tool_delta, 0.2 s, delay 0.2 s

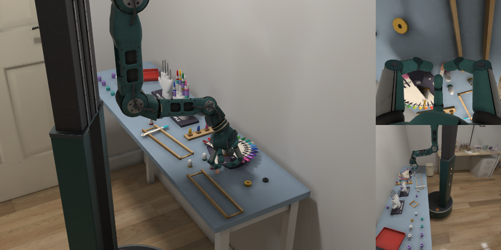R 120 1047 1498, -1 100 1, -95 -1 32, 24, tips 0 -20 137, 18 10 137, -18 10 136. Base. Camera 1870, 0 50 86, 100 1 0

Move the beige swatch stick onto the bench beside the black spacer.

R486519508498497572501t500500500i500500500m500500500 B500500500
